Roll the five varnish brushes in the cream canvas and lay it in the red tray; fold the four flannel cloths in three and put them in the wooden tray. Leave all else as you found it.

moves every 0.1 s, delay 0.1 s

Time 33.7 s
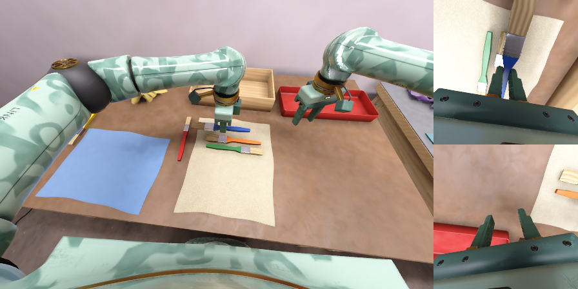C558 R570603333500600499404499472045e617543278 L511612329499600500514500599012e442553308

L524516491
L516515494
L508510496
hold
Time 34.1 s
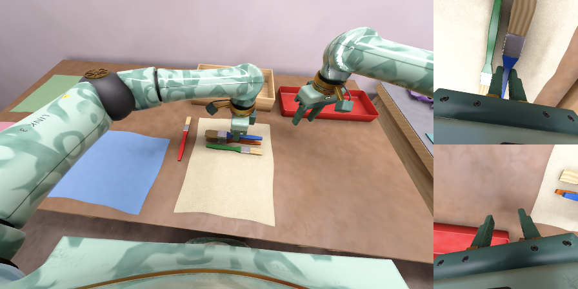C558 R570603333500600499404499472045e617543278 L519618326500600500514500599012e449557307

hold
L499499500
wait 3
L499500500
hold
hold
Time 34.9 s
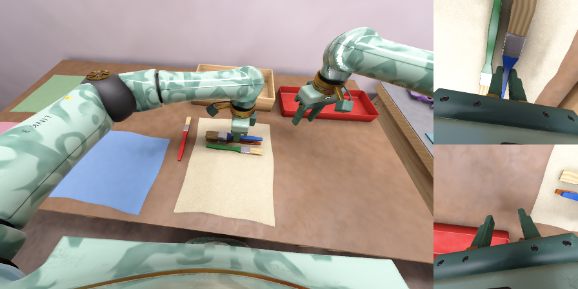C558 R570603333500600499404499472045e617544278 L519618326500600500514500599012e449557307

hold
L500502500
L500506500
L500508500
L500508500500500500510
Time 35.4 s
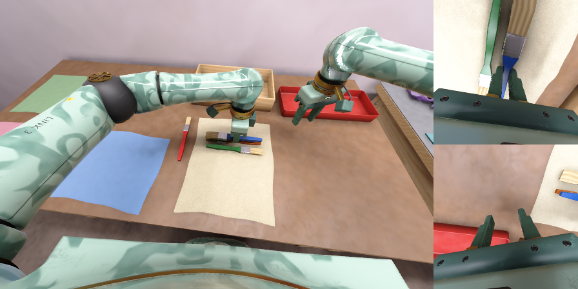C558 R570603333500600499404499472045e617544278 L519620326500600500514500599012e449558307

hold
L500501500
hold
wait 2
L498490500
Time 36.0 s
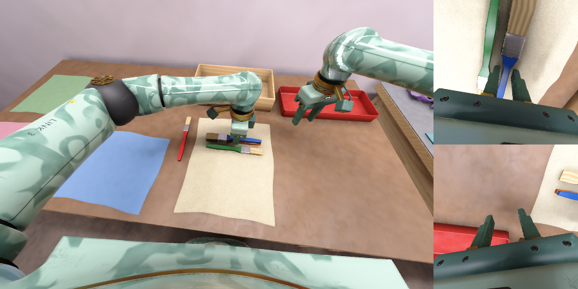C558 R570603333500600499404499472045e617544278 L519621327500600500514500599022e449559306

L495481500
L488475500500499500500
L482475500500497500500
L480480501500491500500
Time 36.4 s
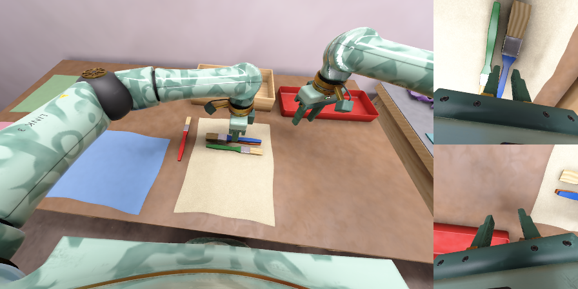C558 R570603333499600499404499472045e617544278 L516614327500600500513500599022e444553308

L480487501500485500503
L481492501500483500500
L482493501500482500500
L482495500500482500500
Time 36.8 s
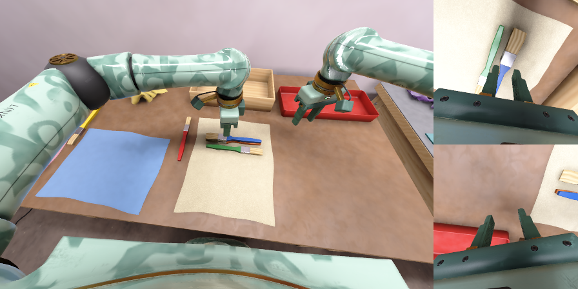C558 R570603333499600499404499472045e617544278 L508609327500600500492500600025e436549309

L483496500500482501503
L483497500499482501500
L483498501500482500500
L483499501500482500500
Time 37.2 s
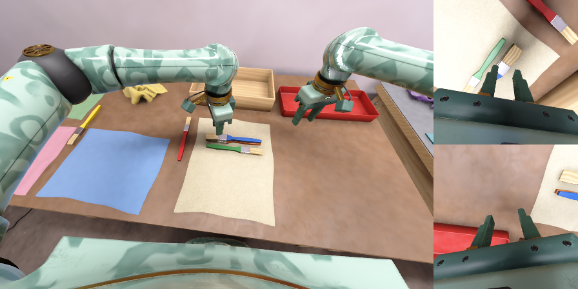C558 R570603333499600499404499472045e617544278 L500607328500600500466500594028e429546308

L484499500500483500504
L484499500500482500500
L484500500500482500500
L484500501500482500500
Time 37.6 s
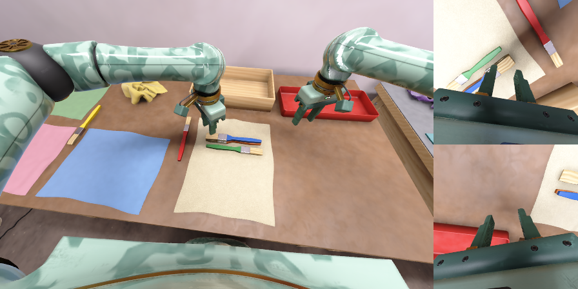C558 R570603333499600499404499472045e617544278 L494607328500600500443500582032e423544307

L484501500500483500503
L485502500500482500500
L485502500500482500500
L485502501500482500500
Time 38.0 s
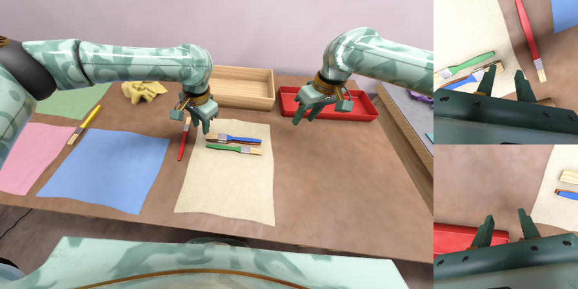C558 R570603333499600499404499472045e617544278 L487608328500600500424500565035e418542306

L485503500500483500503
L485504500500483500500
L485504500499482500500
L485504500499482501500
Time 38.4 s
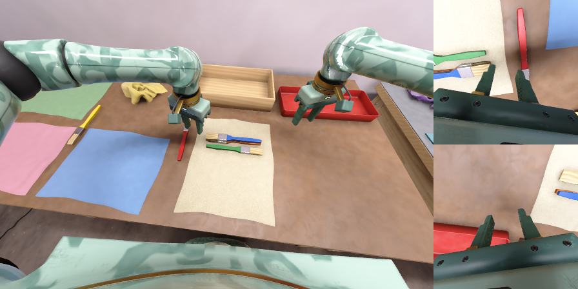C558 R570603333499600499404499472045e617544278 L481610329500600500410500543038e413541304

L486505500500482501500
L486506500501482500500
L487508500500483500500
L488511500500488500500
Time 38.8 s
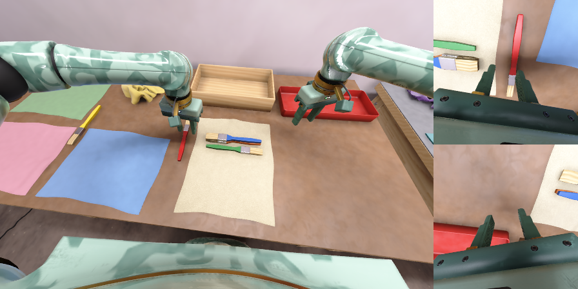C558 R570603333499600499404499472045e617544278 L475612329500600500402500518038e409541303

L490514500500493500500
L494510500500497500500
hold
hold
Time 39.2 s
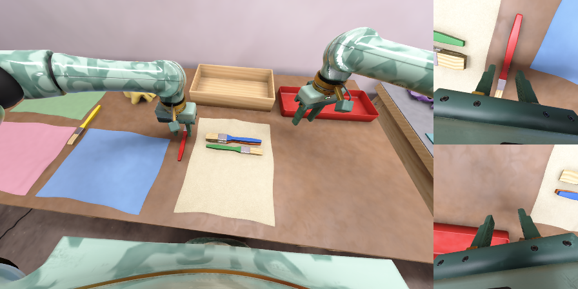C558 R570603333500600499404499472045e617544278 L472617329500600500400500509038e407543302

hold
hold
L500507499
L500514499
L499518498
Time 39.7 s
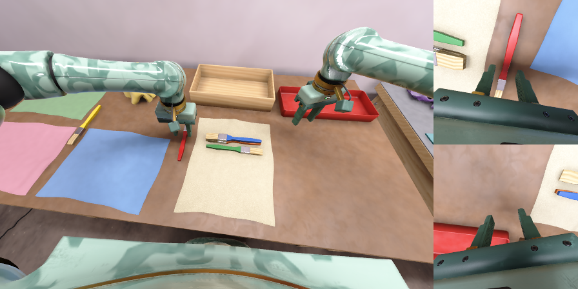C558 R570603333500600499404499472045e617544278 L472618329500600500400500509038e407544302

L499516498
L499510499
L500503499
hold
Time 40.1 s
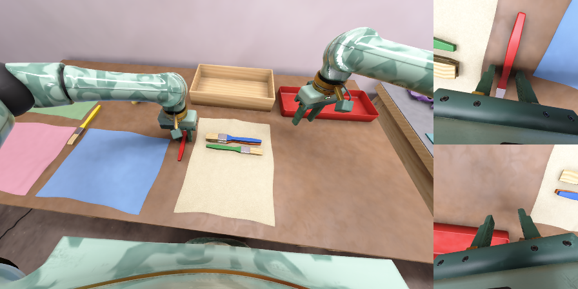C558 R570603333500600499404499472045e617544278 L472624329500600500400500509038e408548302

L500499500500500500496
hold
L500500499500500500496
L500499499
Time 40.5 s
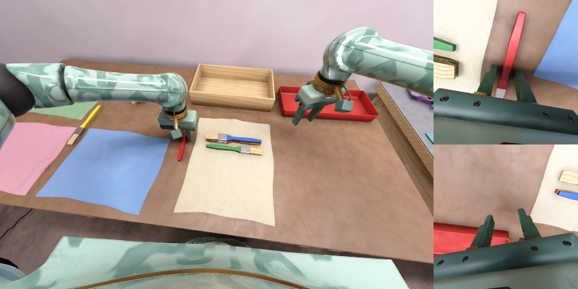C558 R570603333500600499404499472045e617544278 L472624329500600500400500509034e408548302

L500499499500500500496
L500499500
L500500500500500500496
hold
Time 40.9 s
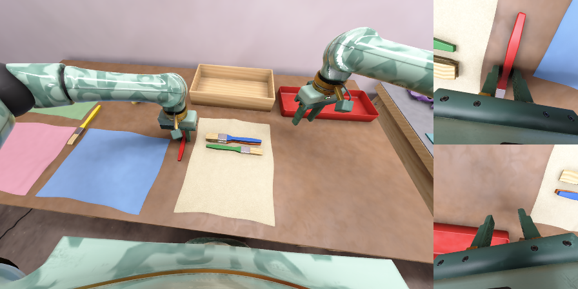C558 R570603333500600499404499472045e617544278 L472624329500600500400500509026e408548302

L500499499501500500496
hold
L500499500500500500496
L500500500
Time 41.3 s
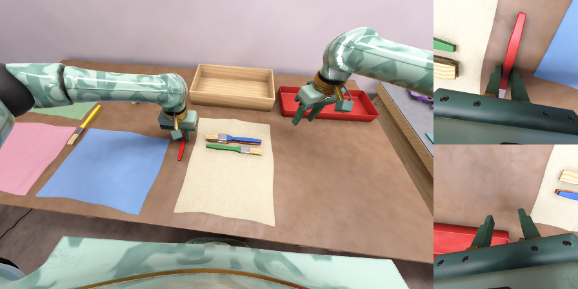C558 R570603333500600499404499472045e617544278 L472624329500600500400500509014e408548302

L500500499500500500496
hold
L500500500500500500497
hold
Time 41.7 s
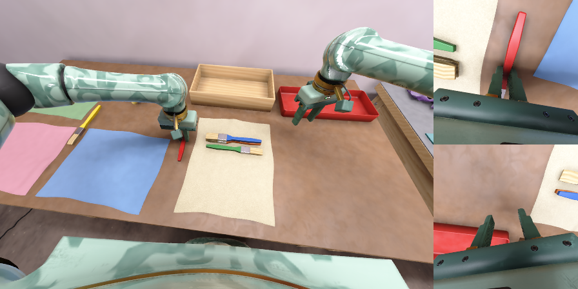C558 R570603333500600499404499472045e617544278 L472624329500600500400500509013e408548302

L500500500500500500497
L500500499500500500497
L500500499500500500497
L500500499500500500497
L499500500500500500497
L500498500500500500497
L501490499500500500497
L504482499500501500497
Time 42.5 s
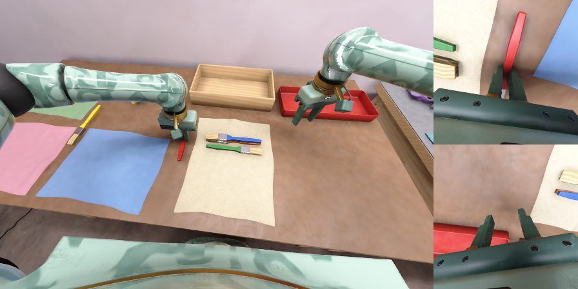C558 R570603333500600499404499472045e617544278 L472624329500600500400500509012e408547302

L508479498500506500497
L512480497500511500497
L513483496500515500505
L513487496500517500500
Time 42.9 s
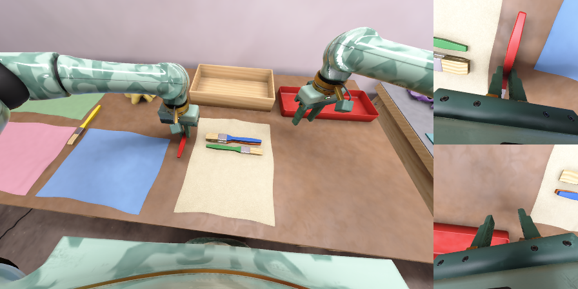C558 R570603333500600499404499472045e617543278 L475616328500600500401500516012e409544303

L513490496500518500500
L514492497500518500500
L514494497500518500500
L513495496500518500500
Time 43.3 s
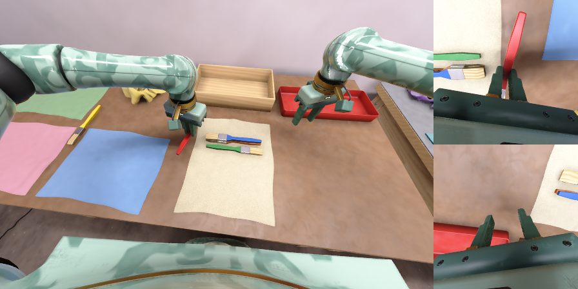C558 R570603333500600499404499472045e617544278 L481612327500600500410500544012e414542305

L513495496500518500500
L513495496500518500500
L514496496500518500500
L514497496500518500500
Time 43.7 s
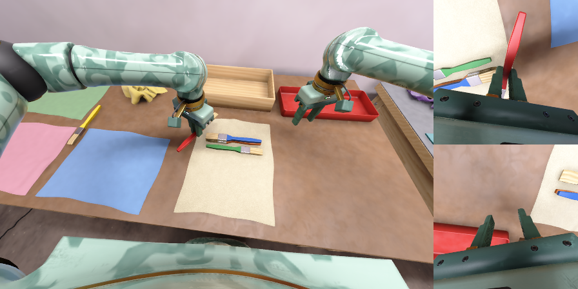C558 R570603333500600499404499472045e617544278 L486610325500600500425500566012e418543306

L514497496500518499500
L514498496500517499500
L514499496500518500500
L514499496500518500500
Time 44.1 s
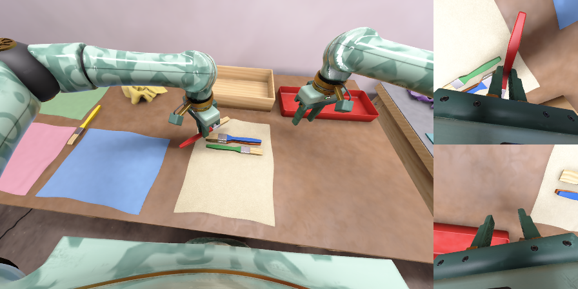C558 R570603333500600499404499472045e617544278 L492609324500600500444500583012e423544307

L515499496500518500500
L514500496500518500500
L515500496500518500500
L515501496500517500500
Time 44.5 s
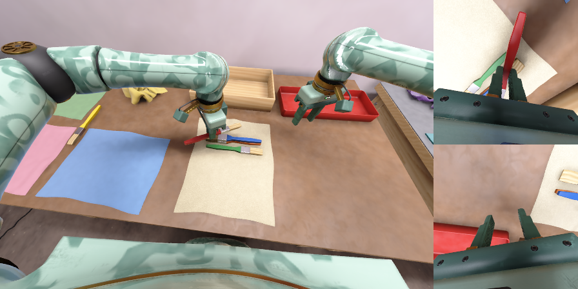C558 R570603333500600499404499472045e617544278 L498609322500600500468500595012e428546308

L515502495500517500500
L515503496501518500500
L515503496501518499500
L516505495500518499500
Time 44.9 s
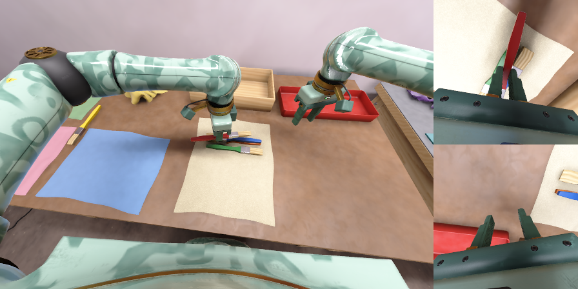C558 R570603333500600499404499472045e617544278 L504610321499600500490500600012e432548308

L518508495500515500500
L520512495500511500500
L516516495500506500500
L511517496
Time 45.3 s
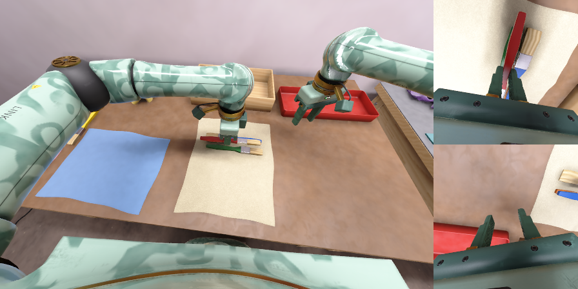C558 R570603333500600499404499472045e617544278 L512615319500600500513500599012e441553308

L505514498
L502509499
L500507499
L500506499500500500510
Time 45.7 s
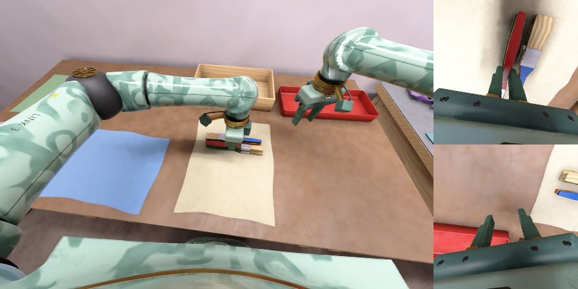C558 R570603333500600499404499472045e617543278 L514620318500600500514500599012e443557307

L500504500500500500508
hold
hold
hold
